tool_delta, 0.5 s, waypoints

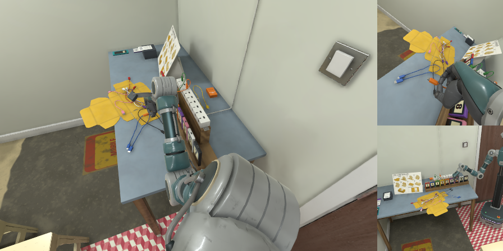R -166 523 551, -12 99 -7, -47 0 88, 0, tips 18 38 106, 19 52 108, 6 45 63, -10 43 56, -22 42 51. Base. Head -64 47. Camera 1514, 0 73 68, 100 0 0

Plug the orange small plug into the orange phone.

R445529451498424498501t501509495i502491494m500500499r500500499l500500500 B501501500
